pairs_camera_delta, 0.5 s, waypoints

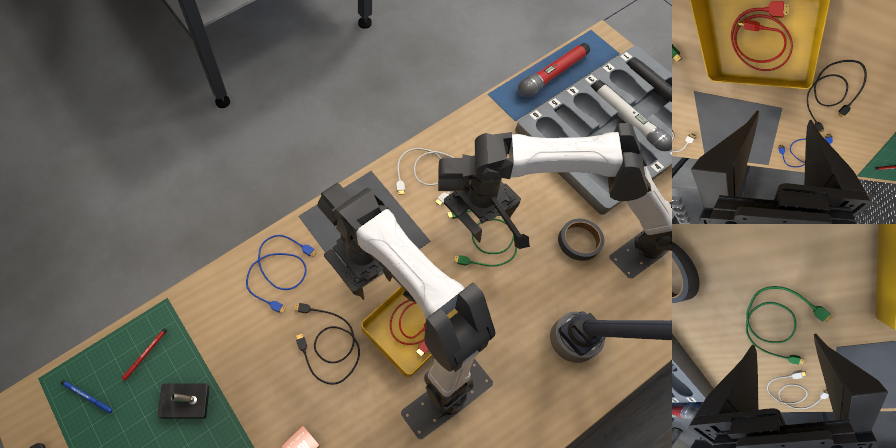R 341 10 1243, 14 41 90, -81 56 -14, 75. L 79 125 1140, 5 46 89, -82 53 -23, 63. Camera 2045, -4 -43 -90

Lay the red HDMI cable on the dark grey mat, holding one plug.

L: position x=+61 y=+23 z=-4 rotation rx=+2.5 ry=+11.8 rz=+24.0 grip=-21
